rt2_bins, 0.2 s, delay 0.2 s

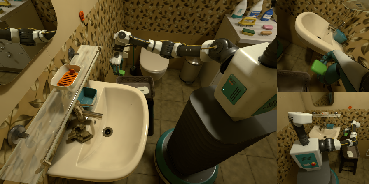R 478 -499 868, 1 10 -99, 56 82 9, 37, tips 15 19 124, 24 72 125, 6 71 125, -10 43 56, -22 42 51. Base. Camera 569 258 1566, -19 -61 -77, -96 26 3

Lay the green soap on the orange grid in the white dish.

0 136 125 165 127 122 107 196 128 128 128 128 128 128 128 128 128 128 128 128 128 128 128 128 128 128
